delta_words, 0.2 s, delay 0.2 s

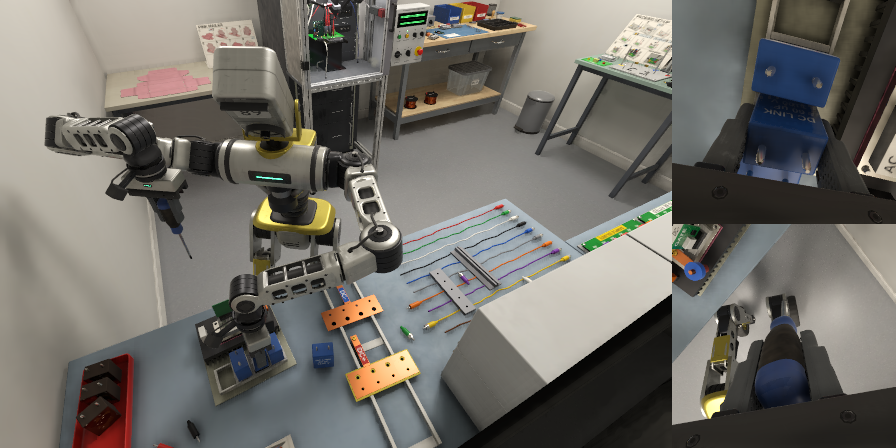R -383 509 558, 0 100 0, -99 0 11, 29. L -184 748 344, -3 99 -11, -48 8 87, 50. Base. Camera 807, 0 69 72, 100 0 0

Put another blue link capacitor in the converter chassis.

R right 0 close 29 L down 11 near 3 tipaway 6 tipright 2 close 10 B500500500
